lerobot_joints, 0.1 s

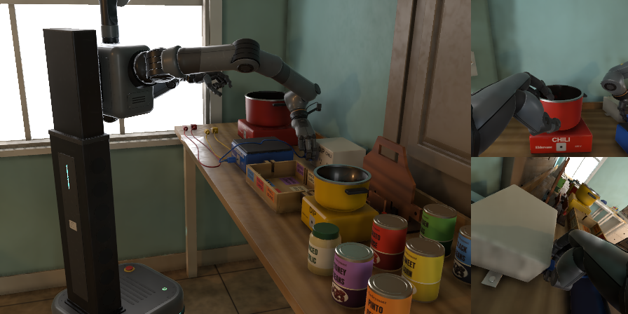R joints 79 83 -110 69 -96 84 -42, 471 -581 45, 6 -8 -100, -69 -72 2, 18, tips 11 30 122, 25 63 124, 6 66 125, -14 43 57. L joints 27 22 -45 124 13 -48 63, 505 -130 229, 15 -75 -65, -86 23 -46, 24, tips 16 -18 124, 26 -74 125, 6 -43 75, -13 -40 66. Torso joints 635. Base. Camera -986 -1453 574, 73 61 -31, 65 -76 1
{"right_j1.pos": 79.5, "right_j2.pos": 82.5, "right_j3.pos": -110.1, "right_j4.pos": 68.9, "right_j5.pos": -96.2, "right_j6.pos": 84.0, "right_j7.pos": -41.6, "right_grip.pos": 19, "right_thumb_x.pos": 10.6, "right_thumb_y.pos": 29.9, "right_thumb_z.pos": 122.0, "right_index_x.pos": 25.0, "right_index_y.pos": 63.4, "right_index_z.pos": 124.0, "right_middle_x.pos": 5.6, "right_middle_y.pos": 66.3, "right_middle_z.pos": 124.7, "right_ring_x.pos": -13.5, "right_ring_y.pos": 42.8, "right_ring_z.pos": 56.6, "left_j1.pos": 26.6, "left_j2.pos": 21.8, "left_j3.pos": -45.2, "left_j4.pos": 123.7, "left_j5.pos": 12.6, "left_j6.pos": -48.0, "left_j7.pos": 63.4, "left_grip.pos": 25, "left_thumb_x.pos": 16.2, "left_thumb_y.pos": -18.4, "left_thumb_z.pos": 123.6, "left_index_x.pos": 26.0, "left_index_y.pos": -74.0, "left_index_z.pos": 124.8, "left_middle_x.pos": 5.6, "left_middle_y.pos": -43.4, "left_middle_z.pos": 74.9, "left_ring_x.pos": -13.1, "left_ring_y.pos": -40.4, "left_ring_z.pos": 66.4, "t1.pos": 634.8, "forward.pos": 0.0, "left.pos": 0.0, "turn_left.pos": 0.0}

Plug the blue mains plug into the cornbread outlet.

{"right_j1.pos": 79.6, "right_j2.pos": 83.4, "right_j3.pos": -110.0, "right_j4.pos": 69.9, "right_j5.pos": -98.4, "right_j6.pos": 80.9, "right_j7.pos": -44.9, "right_grip.pos": 4, "right_thumb_x.pos": 23.2, "right_thumb_y.pos": 73.3, "right_thumb_z.pos": 97.7, "right_index_x.pos": 23.1, "right_index_y.pos": 39.9, "right_index_z.pos": 113.8, "right_middle_x.pos": 5.6, "right_middle_y.pos": 41.5, "right_middle_z.pos": 112.5, "right_ring_x.pos": -13.4, "right_ring_y.pos": 42.7, "right_ring_z.pos": 56.7, "left_j1.pos": 27.0, "left_j2.pos": 21.6, "left_j3.pos": -45.2, "left_j4.pos": 123.0, "left_j5.pos": 12.8, "left_j6.pos": -47.8, "left_j7.pos": 63.4, "left_grip.pos": 25, "left_thumb_x.pos": 15.6, "left_thumb_y.pos": -17.8, "left_thumb_z.pos": 123.4, "left_index_x.pos": 26.4, "left_index_y.pos": -74.5, "left_index_z.pos": 124.8, "left_middle_x.pos": 5.6, "left_middle_y.pos": -43.4, "left_middle_z.pos": 75.0, "left_ring_x.pos": -13.2, "left_ring_y.pos": -40.4, "left_ring_z.pos": 66.5, "t1.pos": 634.9, "forward.pos": 0.0, "left.pos": 0.0, "turn_left.pos": 0.0}
